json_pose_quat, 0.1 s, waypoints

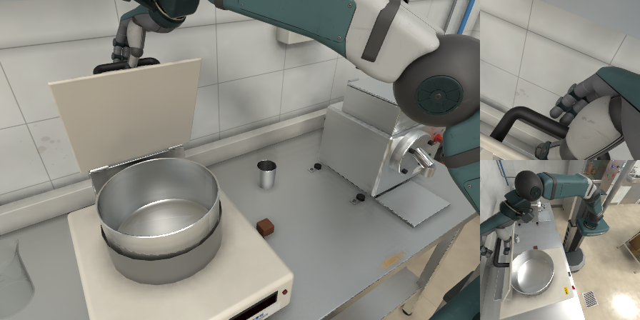R 404 -655 518, 41 -13 -90, 0 -99 14, 34, tips 15 21 125, 22 70 126, 4 69 125. Camera 525 -39 713, -43 -70 -57, -85 52 1
{"arm": {"position": [0.404, -0.655, 0.518], "rotation": [0.068, 0.975, 0.015, 0.211], "gripper": 0.034, "thumb": [0.015, 0.021, 0.125], "index": [0.022, 0.070, 0.126], "middle": [0.004, 0.069, 0.125]}}

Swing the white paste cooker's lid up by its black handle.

{"arm": {"position": [0.397, -0.656, 0.528], "rotation": [0.064, 0.975, 0.013, 0.211], "gripper": 0.030, "thumb": [0.016, 0.024, 0.125], "index": [0.022, 0.069, 0.125], "middle": [0.003, 0.070, 0.125]}}
